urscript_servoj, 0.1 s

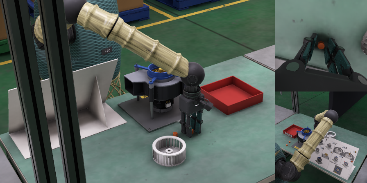R joints 124 17 38 88 -49 -57 49, 824 -80 19, 0 0 -100, -9 -100 0, 31. Torso joints 508. Base. Camera 1816 -1129 987, -68 55 -49, 65 76 -4
servoj([2.1578, 0.2899, 0.6651, 1.5442, -0.8614, -1.0002, 0.8570])
rq_move(183)
set_torso([0.508])
set_base([0.000, 0.000, 0.0000])

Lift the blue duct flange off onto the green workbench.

servoj([2.1719, 0.2908, 0.6677, 1.5459, -0.8530, -1.0113, 0.8540])
set_base([0.000, 0.000, -0.0001])
